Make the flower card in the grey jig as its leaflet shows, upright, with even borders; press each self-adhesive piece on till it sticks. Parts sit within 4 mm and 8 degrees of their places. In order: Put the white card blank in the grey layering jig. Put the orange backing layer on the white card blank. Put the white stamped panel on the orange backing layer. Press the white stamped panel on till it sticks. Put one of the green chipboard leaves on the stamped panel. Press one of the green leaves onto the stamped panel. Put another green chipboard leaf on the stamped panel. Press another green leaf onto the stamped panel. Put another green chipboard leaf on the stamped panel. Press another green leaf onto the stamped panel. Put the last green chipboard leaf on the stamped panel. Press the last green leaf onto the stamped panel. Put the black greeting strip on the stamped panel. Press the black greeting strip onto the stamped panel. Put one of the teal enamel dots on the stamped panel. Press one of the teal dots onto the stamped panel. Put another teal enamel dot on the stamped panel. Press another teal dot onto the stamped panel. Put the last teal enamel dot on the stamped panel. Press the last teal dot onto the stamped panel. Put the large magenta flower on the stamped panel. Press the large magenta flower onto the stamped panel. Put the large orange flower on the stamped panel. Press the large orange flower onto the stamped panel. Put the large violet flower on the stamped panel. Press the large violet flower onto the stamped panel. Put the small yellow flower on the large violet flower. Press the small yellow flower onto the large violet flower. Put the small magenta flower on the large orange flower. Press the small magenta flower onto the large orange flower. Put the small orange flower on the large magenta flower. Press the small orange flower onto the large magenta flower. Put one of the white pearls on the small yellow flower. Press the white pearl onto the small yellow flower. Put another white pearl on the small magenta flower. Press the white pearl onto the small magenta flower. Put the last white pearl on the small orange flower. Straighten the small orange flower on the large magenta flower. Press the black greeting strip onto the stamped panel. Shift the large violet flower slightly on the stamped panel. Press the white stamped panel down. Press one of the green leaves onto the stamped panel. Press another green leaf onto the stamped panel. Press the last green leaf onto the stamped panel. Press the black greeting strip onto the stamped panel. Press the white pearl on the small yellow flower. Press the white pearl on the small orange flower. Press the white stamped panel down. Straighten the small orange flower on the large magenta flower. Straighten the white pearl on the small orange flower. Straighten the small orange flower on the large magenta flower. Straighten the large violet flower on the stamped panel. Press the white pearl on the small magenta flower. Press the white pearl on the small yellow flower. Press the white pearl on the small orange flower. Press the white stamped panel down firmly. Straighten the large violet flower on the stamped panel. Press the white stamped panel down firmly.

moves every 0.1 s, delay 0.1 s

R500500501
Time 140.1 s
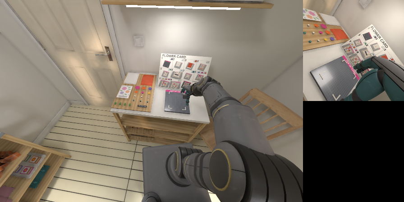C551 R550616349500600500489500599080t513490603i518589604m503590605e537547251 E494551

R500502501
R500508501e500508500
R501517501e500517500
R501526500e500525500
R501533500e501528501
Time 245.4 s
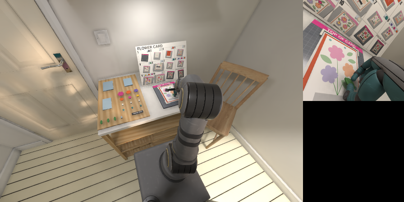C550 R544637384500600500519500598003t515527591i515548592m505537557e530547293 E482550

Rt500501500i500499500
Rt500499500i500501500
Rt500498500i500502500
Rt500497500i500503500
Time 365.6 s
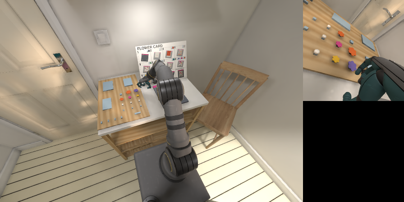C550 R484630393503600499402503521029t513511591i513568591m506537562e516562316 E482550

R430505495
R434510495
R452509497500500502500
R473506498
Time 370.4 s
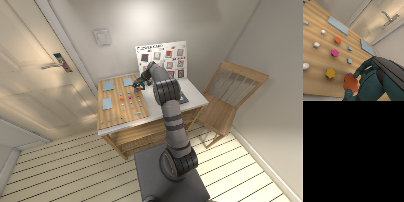C550 R479631392500600500402500521018t513516590i514557591m506537557e515562315 E482550

R572500501
R572500501
R572500501
R572500501500499499500
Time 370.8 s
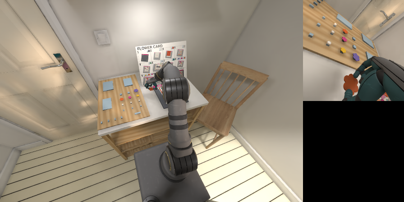C550 R502632392499600500402499521018t513516590i514557591m506537557e522561316 E482550

R572500501
R571501501
R570507501
R565513500e523518514
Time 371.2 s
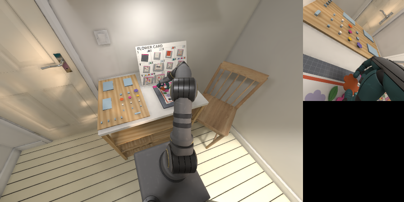C550 R523632390500600500402500520018t513516590i514557591m506537557e532563316 E482550

R547512500
R527508500
hold
hold
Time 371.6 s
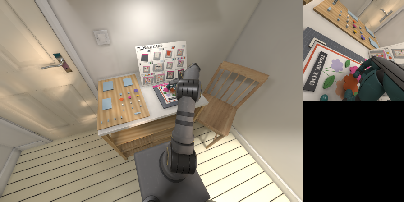C550 R543636390500600500402500520018t513516590i514557591m506537557e538568319 E482550

hold
Rt501501500
hold
R499505499
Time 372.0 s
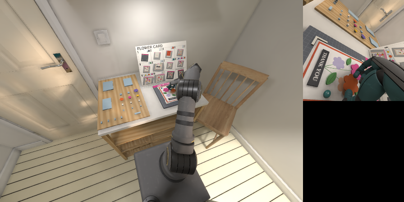C550 R544636390500600500402500520018t513516590i514557591m506537557e539568320 E482550

R498510499
R498511499
R499510499i500498500
Ri500499500
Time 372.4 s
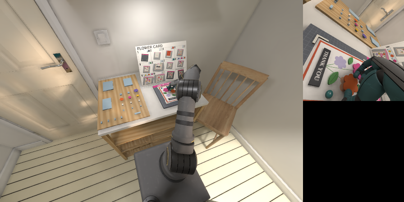C550 R543638390500600500402500520018t514516591i514557591m506537557e538569320 E482550

Rt500499500i500501500
Rt500498500
Rt500497500i500502500
Rt499497500i499503500
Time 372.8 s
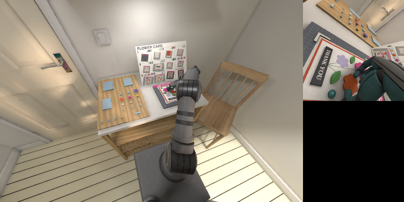C550 R543640390500600500402500520019t514516591i514557592m506537557e538569320 E482550

Rt498495500i499508500m500500502
Rt499498500m500500503
Rt500500499m500500504
Rt501501500i500503500m500500503
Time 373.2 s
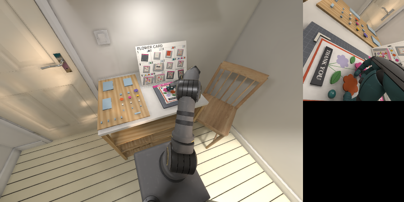C550 R543640390500600500402500520027t512511591i513564592m506537558e538569320 E482550

Rm500500502
hold
Rm500500501
Ri499502500
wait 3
R504496500500500499500
R509493499499500497500
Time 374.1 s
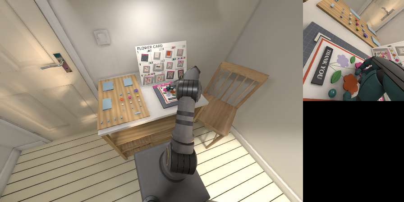C550 R543640390500600500402500520027t513512591i513566591m506537562e538569320 E482550

R516493498499500494500
R520497497498500492500i500499500
R516502498
R510507499499500496500
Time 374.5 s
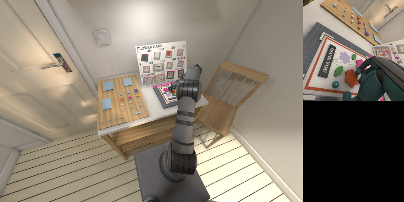C550 R548638389506600499402506520027t513512591i513567591m506537562e539569320 E482550

hold
hold
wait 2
R496491500i500499502
R489479500
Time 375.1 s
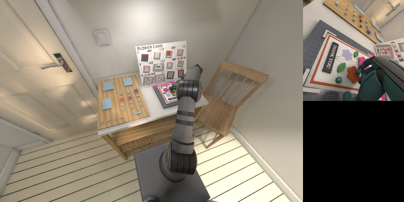C550 R548638392508600499402508520027t513512591i513567590m506537562e537568323 E482550

R471474502500500500500
R453477502500500501500
R440486503500500502500i500500499
R433493504
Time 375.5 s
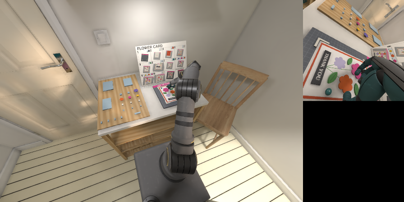C550 R543633389508600498402508520027t513512591i513566592m506537562e536566318 E482550

R431497504501500503500
R431499504
R430499504501501503500e475497495
R430500503501501503500
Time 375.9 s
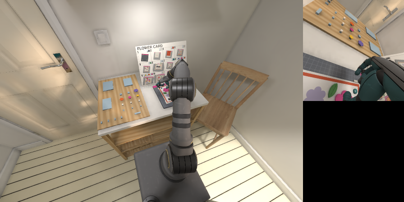C550 R522631391506600499402506520027t513512591i513566591m506537562e529563315 E482550

R430500504
R431500504501500503500
R431500504501500503500
R430501503500500503500
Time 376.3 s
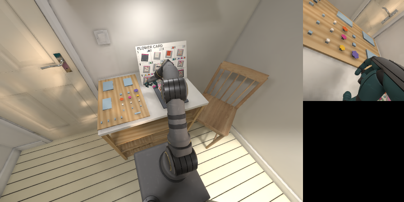C550 R498630395504600500402504521027t513512591i513566591m506537562e520562317 E482550

R431505503500501503500
R435509503
R453509502
R474506501501500501500
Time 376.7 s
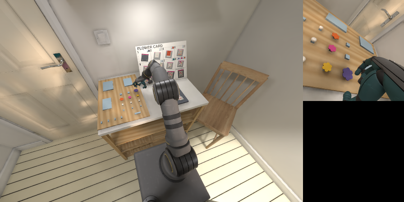C550 R476632396501600499402501521027t513512591i513566591m506537562e513565318 E482550

hold
R497501500
hold
hold
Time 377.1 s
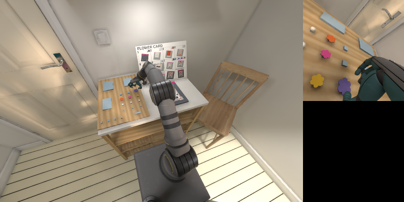C550 R469633396500600500402500521027t513512591i513566591m506537562e511567319 E482550

R501507500
R502514500
R502516500
R501514501
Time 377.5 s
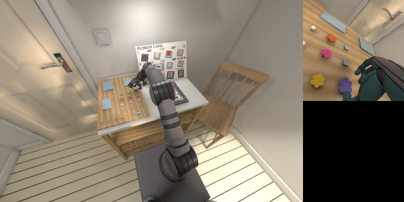C550 R469635396500600500402500521027t513512591i513566591m506537562e511567319 E482550

hold
hold
R501502500
Rt500503499i500497500
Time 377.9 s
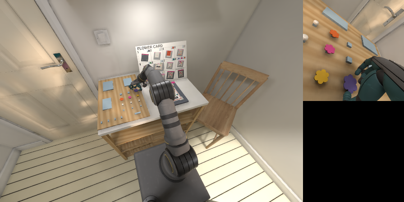C550 R469639396500600500402500521027t513512591i513566591m506537562e511568320 E482550

Rt501505499i501495500
hold
R500499500t500503500i500495500
Ri500495500
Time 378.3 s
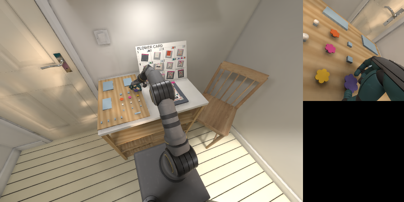C550 R469639396500600500402500521021t514516590i514562591m506537562e511568320 E482550

Rt500501500i500495500
Rt500502500i500495500
Rt501504500i501495500
Rt500501500i500499500
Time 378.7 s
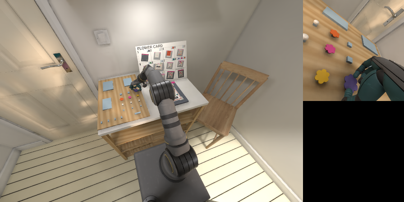C550 R469639396500600500402500521016t514518590i514556592m506537562e511568320 E482550

Rt500503499i501498498m500500498
Ri500498498m500500497
Rt500503499i500496499
Ri500497500m500500497
hold
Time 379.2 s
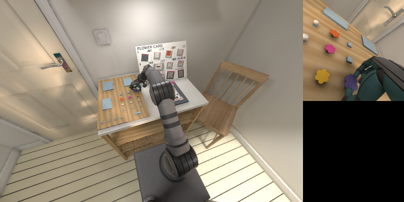C550 R469639396500600500402500521015t514519590i514557591m506537560e511568320 E482550

Ri501496499m500500498
hold
hold
R500497500
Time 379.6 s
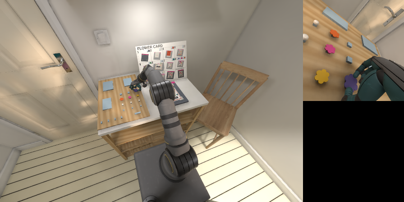C550 R469639396500600500402500521015t514519591i514557592m506537557e511568320 E482550

R500493500
R500490500
R504488499
R518484497
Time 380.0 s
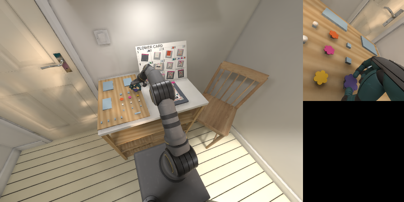C550 R469637396500600500402500521015t514519591i515557592m506537557e511568320 E482550

R535482494
R551485491e517482488
R561490488e520482488
R567495487499499500500e521484489
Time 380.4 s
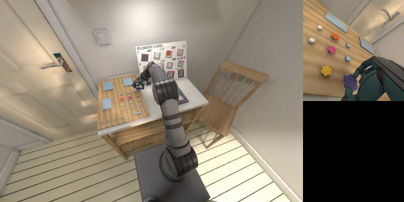C550 R478632394500600500402500521015t514519591i515557592m506537557e514564317 E482550

R569498487
R570499487
R570500486i500495498
R570500486t500502499m500500499
